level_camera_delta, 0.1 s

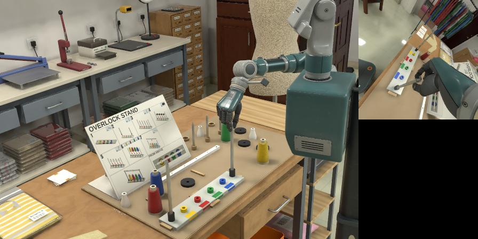R 159 697 1495, -1 100 0, -67 -1 -74, 7, tips 14 31 124, 18 61 126, 7 45 70, -10 41 62, -21 40 56. Base. Camera 941, -2 40 92, 100 6 0

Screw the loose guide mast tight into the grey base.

R500500500500500500493t489506500i510494500m500500499r500500500l500500499
